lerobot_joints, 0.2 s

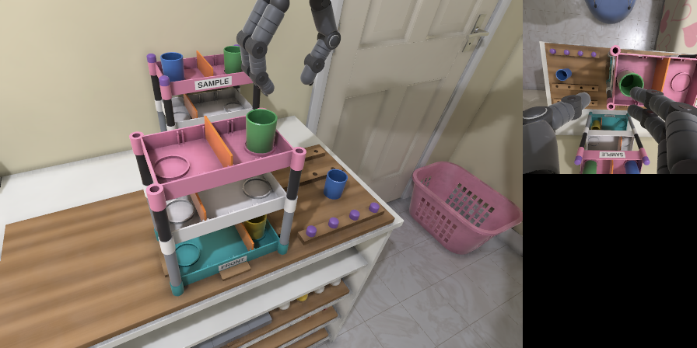R joints 144 42 -125 114 -77 37 85, 664 -268 374, 1 4 -100, 36 93 4, 60, tips 0 -42 176, 15 40 178, -15 40 178. Torso joints 599. Base. Camera 383 116 577, 48 -58 -66, -74 -67 6
{"j1.pos": 144.1, "j2.pos": 42.1, "j3.pos": -125.3, "j4.pos": 113.5, "j5.pos": -76.7, "j6.pos": 36.6, "j7.pos": 85.2, "grip.pos": 39, "thumb_x.pos": 0.0, "thumb_y.pos": -41.9, "thumb_z.pos": 176.4, "index_x.pos": 15.2, "index_y.pos": 40.3, "index_z.pos": 177.9, "middle_x.pos": -15.2, "middle_y.pos": 40.0, "middle_z.pos": 178.0, "t1.pos": 599.4, "forward.pos": 0.0, "left.pos": 0.0, "turn_left.pos": 0.0}

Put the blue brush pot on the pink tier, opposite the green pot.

{"j1.pos": 146.1, "j2.pos": 45.9, "j3.pos": -128.5, "j4.pos": 114.8, "j5.pos": -78.7, "j6.pos": 35.4, "j7.pos": 81.0, "grip.pos": 39, "thumb_x.pos": 0.0, "thumb_y.pos": -42.0, "thumb_z.pos": 176.3, "index_x.pos": 15.2, "index_y.pos": 40.3, "index_z.pos": 177.8, "middle_x.pos": -15.2, "middle_y.pos": 40.2, "middle_z.pos": 177.9, "t1.pos": 598.7, "forward.pos": 0.0, "left.pos": 0.0, "turn_left.pos": 0.0}
